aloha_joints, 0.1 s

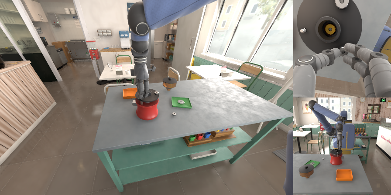R joints 144 21 -124 118 -56 38 -12, 623 -42 1028, 0 1 -100, -97 -25 0, 6, tips 0 -15 176, 15 14 177, -15 12 177. Torso joints 503. Camera 142 -15 1336, 82 -10 -57, -12 -99 0
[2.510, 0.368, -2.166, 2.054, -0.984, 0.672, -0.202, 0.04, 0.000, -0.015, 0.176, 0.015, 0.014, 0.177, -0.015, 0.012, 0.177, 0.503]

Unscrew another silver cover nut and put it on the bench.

[2.535, 0.348, -2.206, 2.058, -0.932, 0.682, -0.614, 0.00, 0.000, -0.012, 0.175, 0.015, 0.011, 0.177, -0.015, 0.011, 0.177, 0.503]
